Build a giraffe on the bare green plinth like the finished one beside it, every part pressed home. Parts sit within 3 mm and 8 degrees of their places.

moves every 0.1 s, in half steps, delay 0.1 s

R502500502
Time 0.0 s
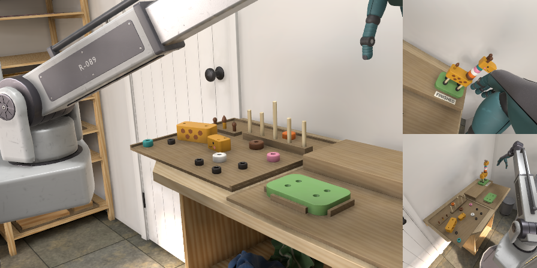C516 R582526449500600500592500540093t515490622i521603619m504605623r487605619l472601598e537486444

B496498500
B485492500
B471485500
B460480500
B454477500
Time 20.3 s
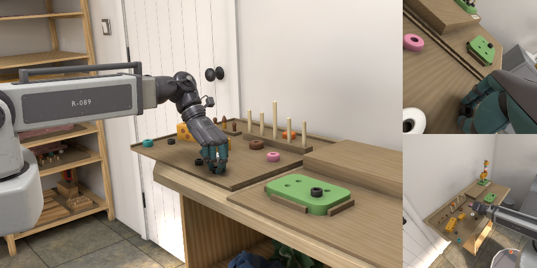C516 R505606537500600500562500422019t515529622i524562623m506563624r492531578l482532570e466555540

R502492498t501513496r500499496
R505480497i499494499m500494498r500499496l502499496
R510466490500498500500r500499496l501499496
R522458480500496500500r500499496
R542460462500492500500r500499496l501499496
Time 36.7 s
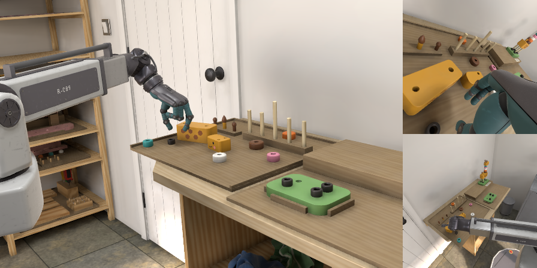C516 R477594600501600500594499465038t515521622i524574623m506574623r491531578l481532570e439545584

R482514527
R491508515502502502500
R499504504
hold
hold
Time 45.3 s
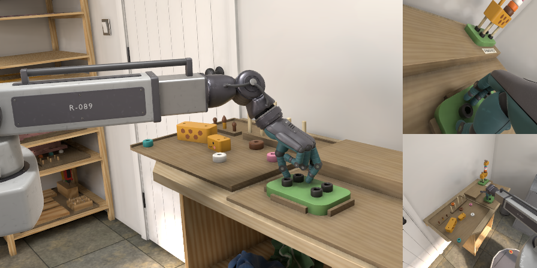C516 R551601500500600500590500456036t515521622i524573623m506573623r492530571l482530563e500550502

R500472500r500501503
R500474498r499501503l500501502
R502484498r499501503l500501502
R502494500l500501502
Rr500500502l500501502
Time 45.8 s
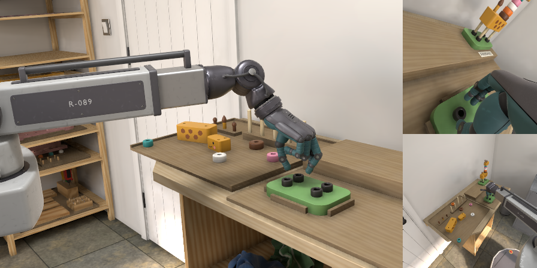C516 R551595499500600500590500456035t515523622i523573623m506573623r491531576l482532568e500545502

hold
Rl501501502
Rt500498500i500503500m500498499l501500501
Rt499489502i498513500m499487494
Rt500478502i496523498m498477486
Rt500472500i494526496m499472474
Rt500477498i494519495m501476470
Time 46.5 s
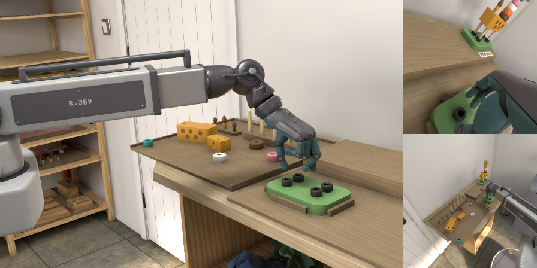C516 R551595500500600500590500456045t515513624i522585623m505561618r491531579l482532570e500545502

hold
hold
Rm500498496
R502500500t500501500i499499500
R504496509500496500500t500505500i499496501
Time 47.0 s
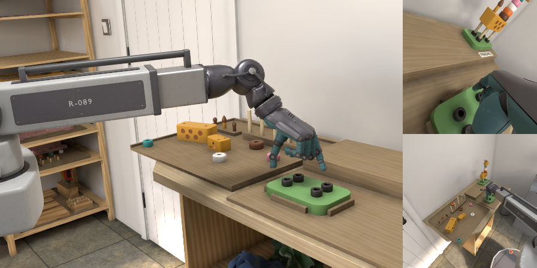C516 R551595500500600500590500456065t515490622i516604619m506537588r491531579l482532570e500545502

R507490524500492500500t501508500i500493502
R514484542500488500500t500510500i500491503
R519480559500482500500t500510499i500491502
R523474580500474500500t500510495i500491498
R527470597500470500500t500512488i500490491
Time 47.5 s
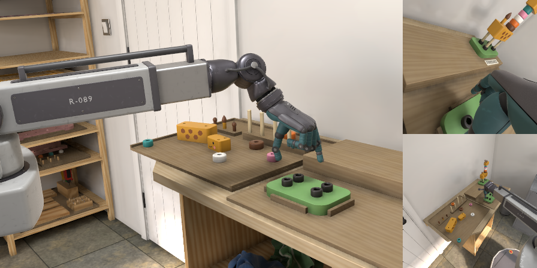C516 R553591508500600500593500464050t515500622i515594621m506536587r491531579l482532570e502542507

R529468608500466500500t500510487i500490486
R530472612500464500500t501509489i501490486
R532476613500464500500t501509493i502490491
R534478613502464500500t502510495i502489496
R532482606502466500500t501510497i501490499
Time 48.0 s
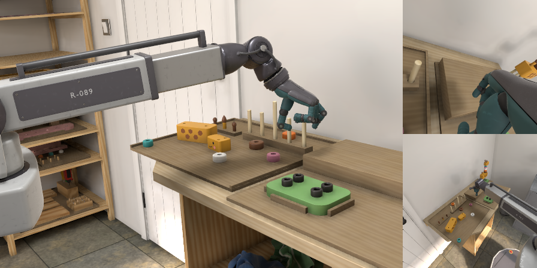C516 R561584537500600499600500494025t516517607i516578606m506536587r491531579l482532570e510536525

R528488595502470498500i500495500
R523496578502476498500i500495500
R516504560502480500500
R513506539502486500500t500501500
R508504522502492500500t500502500i500499500
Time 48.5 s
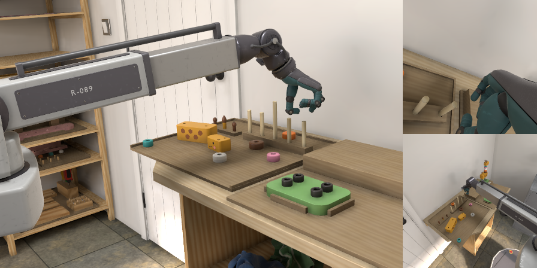C516 R567581560500600499598500520010t517527604i517568605m506536587r491531579l482532570e519533540

R504502509t500499499i500498499r500500499
R502502502t500499500i500499500
Rt500499500
Rt500503500i500497499m500500499r500500498
Rt500501500i500501500m501500500r500500499
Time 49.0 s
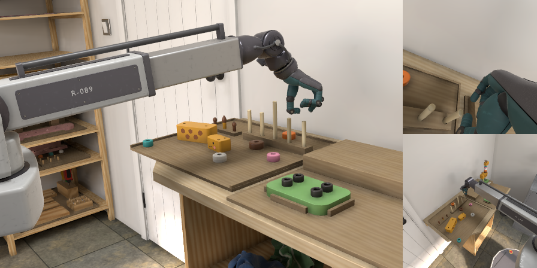C516 R568582564500600500597500524007t517528604i518565605m506536586r491531578l482532570e520534542

Rt500502500i500501500
Rm500500501
R501500496
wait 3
R500510500
R500520502
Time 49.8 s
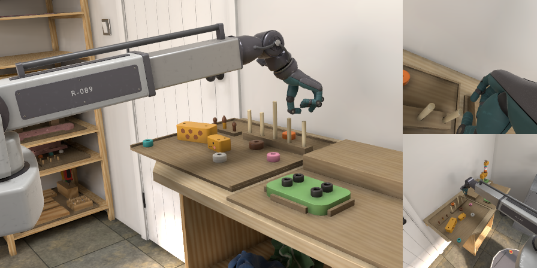C516 R568582563500600500597500524007t517530604i518567605m506536587r491531578l482532570e520534541

R500528502
R500530500500500498500
R500530500
R500524500
R500516498
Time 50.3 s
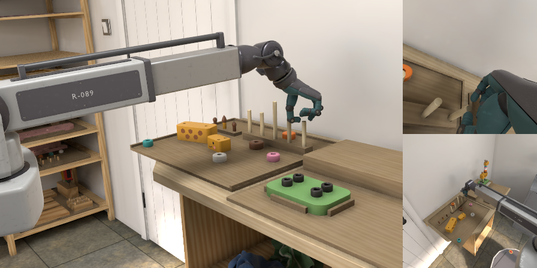C516 R568589564501600500597499524007t517530604i518567605m506536587r491531578l482532570e520540542

R500510498
R502506498
hold
hold
hold
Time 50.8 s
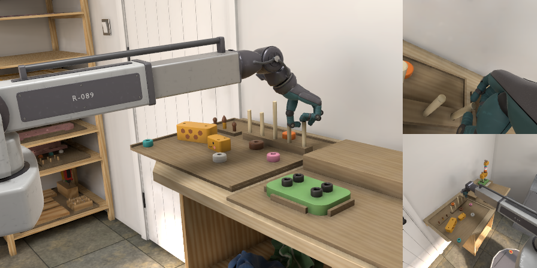C516 R568592564501600500597499524007t517530604i518567605m506536587r491531578l482532570e520543542

Rt500503500i500497499
Rt500505500i500495499
hold
Ri500496500
Ri500496499
Rt501501500i501496499
Rt501502500i501495499
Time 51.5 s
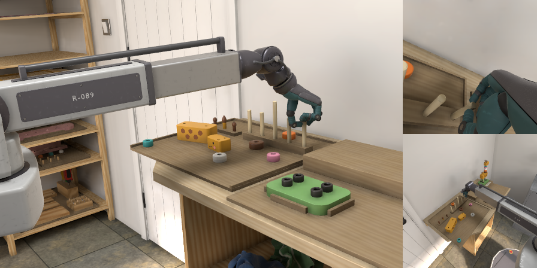C516 R568592564501600500597499524000t517535604i518561604m506536587r491531578l482532570e520542542

Rt500499500i500499500
Rt500502498i500498498m500499497r500499497l501500499
Rt500504497i500497497m500498496r500499496l501499496
Ri501497498m500498496l502499496
Rt500504498i501495498m500498496r500499496l502499496
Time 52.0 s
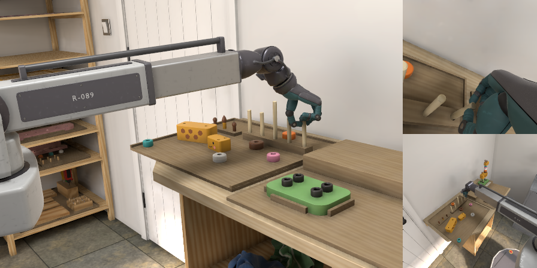C516 R568592564501600500597499524000t518535603i519559603m506535585r491531577l482532568e520542542

Rm500498496r500499496l502500496
Rm500498496r500499496l501499496
Rm500499496r500499496l501499496
R500494500t500503498m500499496r500499496l500499496
R500484500m500499496r500499496
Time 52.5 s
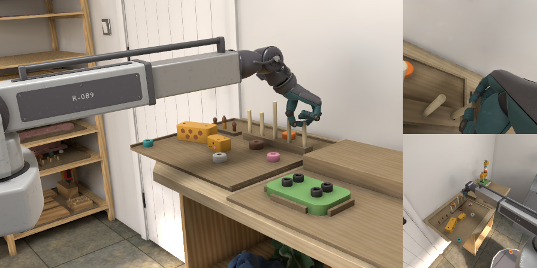C516 R568592564501600500597499524000t518536603i519559604m506532579r492529572l484530562e520542542

R501466496m501499496r500499496
R500448490m501499496r500499496l500501499
R497440465500502500500
R491444431500504502500m500500497r500500497l500501499
R490454400500506502500
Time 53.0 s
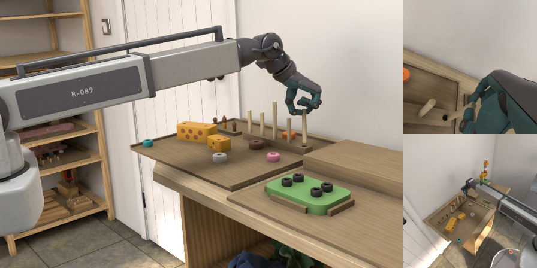C516 R567581561501600500597499523000t518536604i519559604m507531573r492528567l483530558e519534539

R487462383500506500500
R485474373500508500500m500501498r500501497
R483484370500508500500
R486494369498508502500
R486500369498508502500
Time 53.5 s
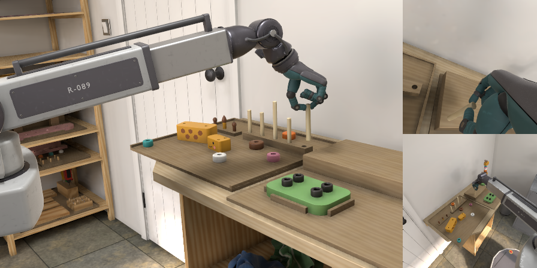C516 R563572530501600501599499517000t518536604i519559604m507532570r492529565l483531557e513526513

R486504369500508502500
R483506370500508500500
R484510376498508500500
R486512387498506502500
R490516406498506502500
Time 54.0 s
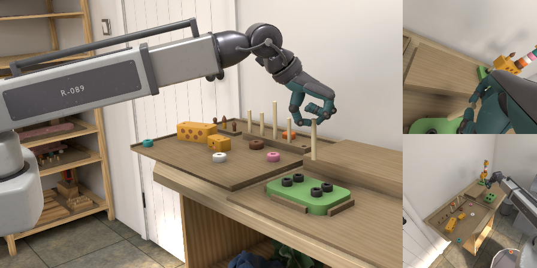C516 R559573495500600501600500510000t518536604i519559604m507532570r492529564l483531557e507528486

R494524429
R495524454
R499516475500502500500
R500510490
hold
